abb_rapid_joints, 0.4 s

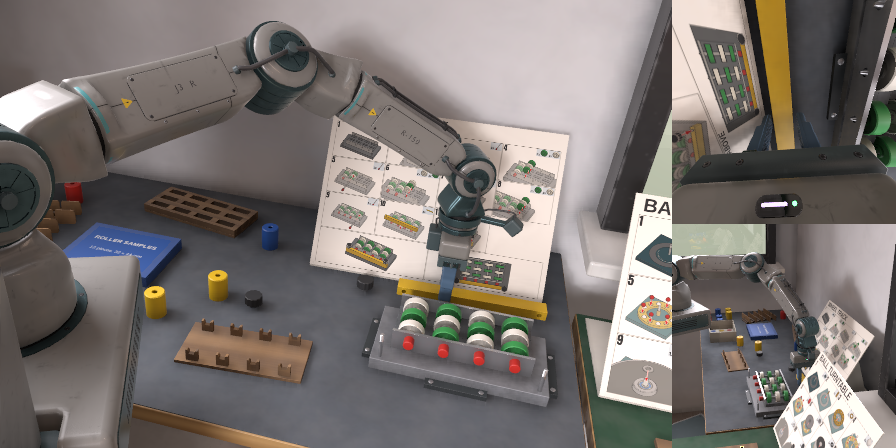R joints 49 80 -43 58 52 59 20, 306 -617 25, 1 0 -100, -92 39 -1, 34. Torso joints 599. Base. Camera -526 -219 648, 85 -20 -50, -19 -98 7
MoveAbsJ [49.4,79.6,-43.0,58.4,52.1,58.8,20.5], vmax, fine, tool0;
g_MoveTo 34.4;
Set_torso [598.8];
Set_base [0.0,0.0,0.0];

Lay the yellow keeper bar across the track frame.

MoveAbsJ [49.6,80.2,-42.7,58.5,52.3,58.1,20.2], vmax, fine, tool0;
